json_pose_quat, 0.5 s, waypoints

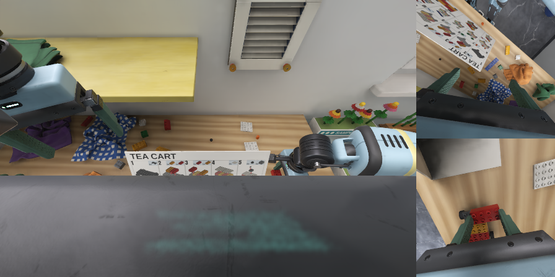R 291 -279 88, 0 1 -100, 100 6 0, 57. L 259 233 402, 0 -1 -100, -40 92 -1, 110. Base. Head 0 57. Camera 120 0 620, 55 0 -84, 0 -100 0
{"right": {"position": [0.291, -0.279, 0.088], "rotation": [0.004, -0.686, -0.728, -0.004], "gripper": 0.057}, "left": {"position": [0.259, 0.233, 0.402], "rotation": [0.001, 0.204, -0.979, 0.003], "gripper": 0.110}, "base": [0.000, 0.000, 0.000], "head": [0.001, 0.994]}

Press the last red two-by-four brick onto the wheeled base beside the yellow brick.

{"right": {"position": [0.253, -0.297, 0.093], "rotation": [0.005, -0.704, -0.710, -0.005], "gripper": 0.042}, "left": {"position": [0.258, 0.233, 0.403], "rotation": [0.000, 0.203, -0.979, 0.003]}, "head": [0.002, 0.992]}
